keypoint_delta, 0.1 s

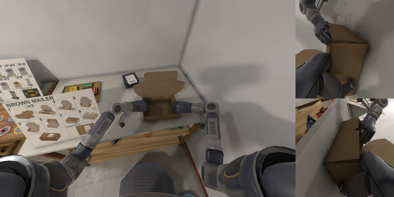R 199 596 400, -18 77 61, -98 -17 -9, 11, tips 12 33 123, 16 58 124, 3 60 124, -12 62 122, -29 64 110. L -33 586 410, 16 72 68, -99 10 13, 8, tips 25 -36 123, 23 -60 124, 4 -58 123, -13 -57 121, -27 -59 109. Base. Camera 620, 0 77 64, 100 0 0

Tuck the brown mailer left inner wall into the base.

R502507499519496512472486506t502487501i502517500m500512500r500510500l500512499 L496508498513491509504491509t499499500i500502500m500501500r500500500l500500500
